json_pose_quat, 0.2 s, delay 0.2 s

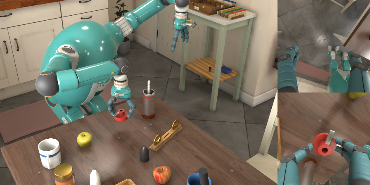R 417 -250 86, -1 -1 -100, -98 -19 1, 54, tips 0 -35 145, 12 36 146, -12 37 146. L 439 270 240, 0 0 -100, 0 -100 0, 126, tips 0 75 145, 12 -74 147, -12 -74 147. Base. Camera 1125 -1238 922, -45 73 -51, 85 53 0
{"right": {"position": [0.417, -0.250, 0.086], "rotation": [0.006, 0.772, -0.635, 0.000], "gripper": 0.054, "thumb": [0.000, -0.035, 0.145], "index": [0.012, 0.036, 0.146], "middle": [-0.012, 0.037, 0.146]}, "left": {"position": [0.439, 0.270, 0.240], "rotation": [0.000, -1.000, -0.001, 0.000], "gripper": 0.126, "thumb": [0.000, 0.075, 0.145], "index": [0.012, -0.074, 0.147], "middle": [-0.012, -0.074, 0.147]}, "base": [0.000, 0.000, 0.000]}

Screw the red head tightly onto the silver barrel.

{"right": {"position": [0.429, -0.197, 0.173], "rotation": [0.008, 0.861, -0.508, -0.004], "gripper": 0.040, "thumb": [0.000, -0.006, 0.136], "index": [0.012, 0.011, 0.140], "middle": [-0.012, 0.013, 0.141]}, "left": {"position": [0.439, 0.271, 0.240]}}
